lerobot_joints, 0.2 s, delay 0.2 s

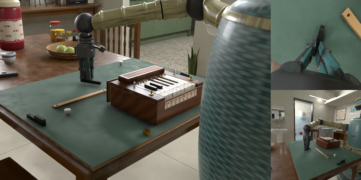R joints 101 28 70 75 104 78 -159, 904 -129 54, 0 0 -100, -40 92 0, 11. Torso joints 506. Base. Camera -169 682 508, 64 -68 -36, -72 -70 3
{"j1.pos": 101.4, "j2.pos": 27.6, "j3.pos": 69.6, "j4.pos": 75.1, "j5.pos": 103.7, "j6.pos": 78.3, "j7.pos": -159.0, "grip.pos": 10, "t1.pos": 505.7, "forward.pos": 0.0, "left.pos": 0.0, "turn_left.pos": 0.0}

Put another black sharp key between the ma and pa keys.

{"j1.pos": 106.9, "j2.pos": 29.9, "j3.pos": 69.5, "j4.pos": 80.1, "j5.pos": 106.4, "j6.pos": 81.1, "j7.pos": -140.4, "grip.pos": 5, "t1.pos": 505.7, "forward.pos": 0.1, "left.pos": 0.0, "turn_left.pos": 0.0}
